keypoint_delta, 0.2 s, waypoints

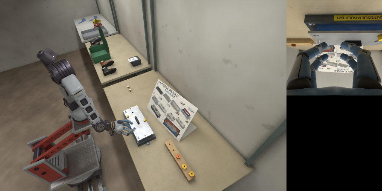R -189 911 609, 70 65 29, -41 3 91, 35, tips 18 -25 146, 18 25 147, -18 25 147, -18 -25 147. Base. Camera 1035, -8 69 72, 99 11 0

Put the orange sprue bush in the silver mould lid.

R500501501502499495498500503i500500500m500500500r500500500 B501408499
